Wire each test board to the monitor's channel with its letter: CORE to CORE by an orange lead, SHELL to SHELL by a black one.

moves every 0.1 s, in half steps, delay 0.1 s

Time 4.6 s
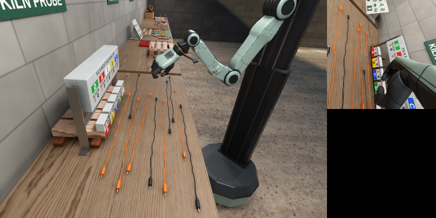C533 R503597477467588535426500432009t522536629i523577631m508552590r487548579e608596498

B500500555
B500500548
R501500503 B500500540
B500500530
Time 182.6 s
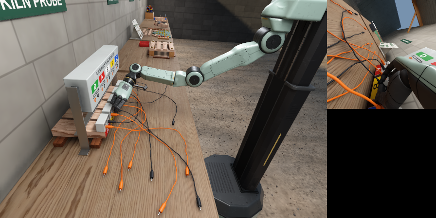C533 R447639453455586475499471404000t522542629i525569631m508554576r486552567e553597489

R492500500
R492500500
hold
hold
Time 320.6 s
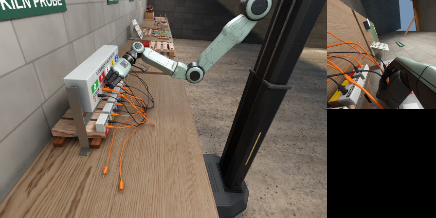C533 R441605452441578477501473404000t523549626i526560629m508554576r486552567e551590487

R464496499
R464494499
hold
hold
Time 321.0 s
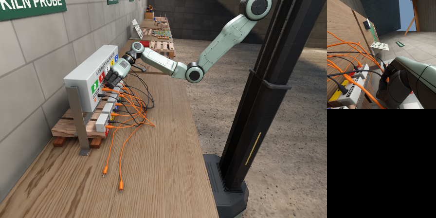C533 R441605452441578477501473404000t523548626i526561629m508554576r486552567e551590487

hold
hold
R474496499
R482496500t502513494i502491493m500499503r500499503
R490498500500500498500t500499499i499505499m500498509r500497507
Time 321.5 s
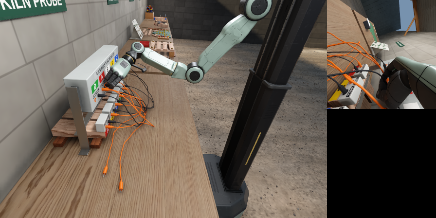C533 R441605452441577477501473404000t523548626i526561629m508554576r486552567e551590487

R498498500t500489502i498514501m500499508r500498508
R502496500t499488503i498515502r500499507
R504492500t499488504i498515503m500500503r500499507
R506492498i498513503m500500503
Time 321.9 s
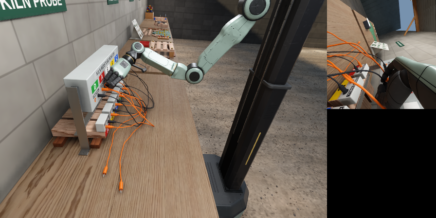C533 R441605452441577477501472404004t523539628i524571629m508553584r487549576e552591487

R506496496
R504496498t500500499i500499500m500500504
R502496500t499502500i500498500
R502496502t500505500i501495500
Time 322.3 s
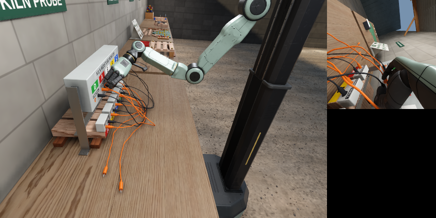C533 R442603452441578477501473404011t522536629i523580631m508552588r487548580e553591487

R502498500t500504500i501495500
Rt500502500i500495500
Ri500495500
R498500500i501495500
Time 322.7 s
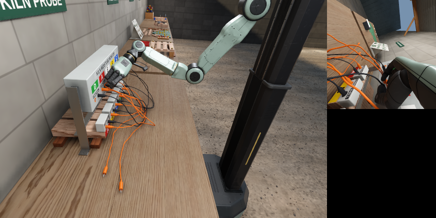C533 R443603452442578477501473404004t522540629i524574631m508552589r487548580e553591487

R496500502t500501500i501495500
R492500502t500503500i501495500
R488502500t500504500i500495500
R486506500t500500499i500495500
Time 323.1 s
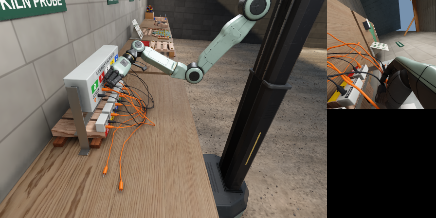C533 R441603452442578477501473404000t522541629i525568631m508552589r487548580e552591487

R484506500t500504498i501496498r500500499
R480508501t501512494i503488493m500500497r500500497
R474510501t502520490i504482488m500500496r500500496
R472510501t501522489i503480487
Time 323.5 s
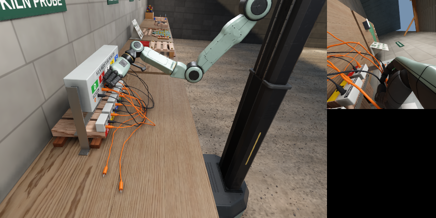C533 R440604452442578477501472404000t524542627i527567630m508552588r487548578e551590487

R470508501t501521490m500500496r500500496
R468506503m500500496
Rm500500496r500500497
Rm500500496r500501497
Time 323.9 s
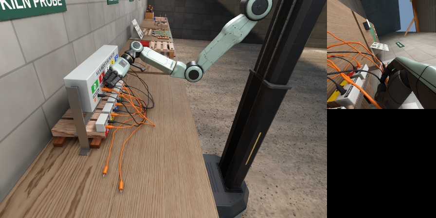C533 R440604452442578476502472404000t524542627i526566630m508552583r487548574e550589487

hold
Ri503481488m500500497r500500497
R476506501t500515494i502487493m500500501r500499501
R484504502t499503499i500500498m500500506r500499506
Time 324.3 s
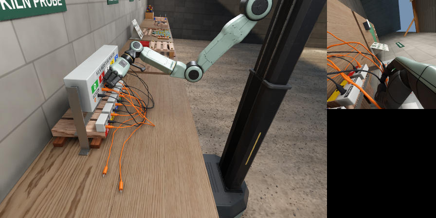C533 R440604452442578476502472404000t524542627i526567630m508552579r487549570e550589487

R492502500t498495501i499509500m500500510r500500509
R500500498t498494502i498510501
R506500498t498493503i498510502m500500505
R510500498i497508502
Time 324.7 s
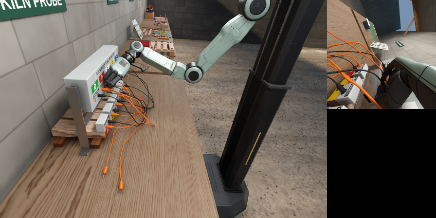C533 R440604452441578477501473404006t523538628i525573629m508552588r487548579e551590487

R510500502i498505501
R510500504t500499500i499500501
R508500504t500501499i500498500
R506500502t500502499
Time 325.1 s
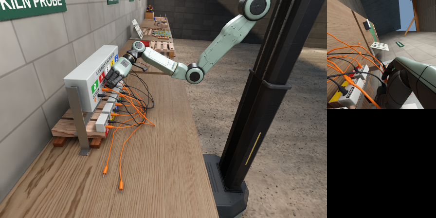C533 R443604452441578477501473404011t522535629i523579631m508552590r487548579e553591487

Rt500505499i500495499
R502500500t500503500i501494500
hold
R498498502t500501500i500495500
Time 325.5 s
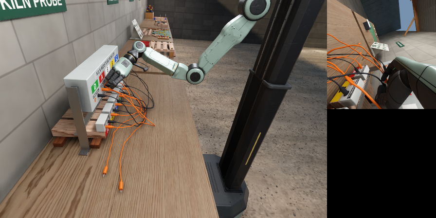C533 R443604452442578477501473404004t522539628i524573631m508552590r487548579e553591487

Ri500495500
R496500500t500501500i500495500
R494498498t500503500i501495500
R490496498t500504500i500500499
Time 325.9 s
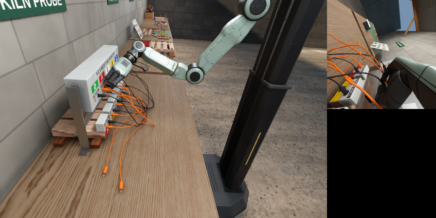C533 R443604453442578477501473404001t522540628i524568631m508552590r487548579e553591487

R488500500t500504500
R484502502t500500499i500499500
R482504502t501507496i502490496m500500498r500500499
R482504500t500514493i503483491m500499496r500500496
